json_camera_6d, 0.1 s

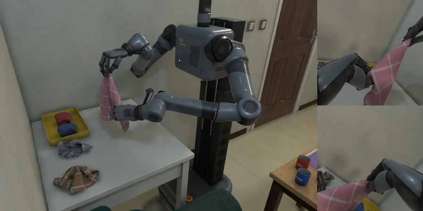R -238 -147 1046, -41 90 16, -73 -22 -65, 0, tips 14 43 122, 24 49 124, 6 51 126, -13 48 121. L -182 22 1043, -38 4 93, 92 -7 38, 0, tips 15 -42 122, 24 -54 124, 6 -55 124, -13 -49 121. Base. Camera 1477, 0 -89 -46
{"right": {"position": [-0.238, -0.147, 1.046], "rotation": [0.551, 0.380, -0.743, -0.728, -0.216, -0.651], "gripper": 0.000, "thumb": [0.014, 0.043, 0.122], "index": [0.024, 0.049, 0.124], "middle": [0.006, 0.051, 0.126], "ring": [-0.013, 0.048, 0.121]}, "left": {"position": [-0.182, 0.022, 1.043], "rotation": [-0.076, -0.997, 0.009, 0.923, -0.067, 0.379], "gripper": 0.000, "thumb": [0.015, -0.042, 0.122], "index": [0.024, -0.054, 0.124], "middle": [0.006, -0.055, 0.124], "ring": [-0.013, -0.049, 0.121]}, "base": [0.000, 0.000, 0.000]}

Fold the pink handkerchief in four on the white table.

{"right": {"position": [-0.238, -0.147, 1.046], "rotation": [0.551, 0.381, -0.743, -0.728, -0.216, -0.651], "gripper": 0.000, "thumb": [0.022, 0.078, 0.103], "index": [0.022, 0.026, 0.112], "middle": [0.006, 0.036, 0.117], "ring": [-0.012, 0.049, 0.121]}, "left": {"position": [-0.182, 0.022, 1.043], "rotation": [-0.076, -0.997, 0.010, 0.923, -0.067, 0.379], "gripper": 0.000, "thumb": [0.017, -0.031, 0.123], "index": [0.025, -0.067, 0.125], "middle": [0.006, -0.069, 0.124], "ring": [-0.015, -0.071, 0.122]}, "base": [0.000, 0.000, 0.000]}
